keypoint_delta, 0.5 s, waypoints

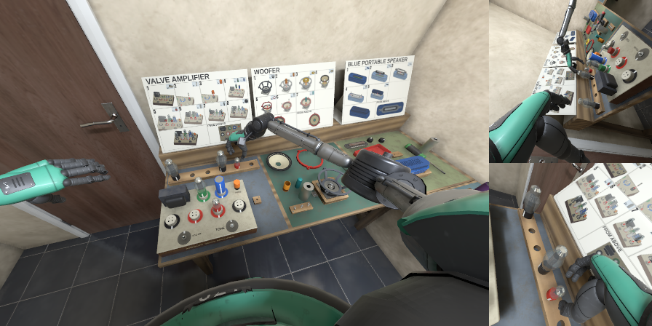R -29 501 516, 0 100 0, -82 0 57, 42, tips 14 18 124, 24 76 125, 6 76 125, -10 40 66, -22 39 60. L -426 364 246, -6 85 52, -83 24 -50, 96, tips 15 12 123, 21 -106 124, 4 -106 125, -13 -107 122, -28 -104 102. Base. Head -14 46. Camera 604, 0 73 68, 100 -1 0

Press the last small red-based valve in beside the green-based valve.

R500512499503501499496500505t500500500i500500500m500500500r500500500l500500500 L500500500 B500500500 E500499
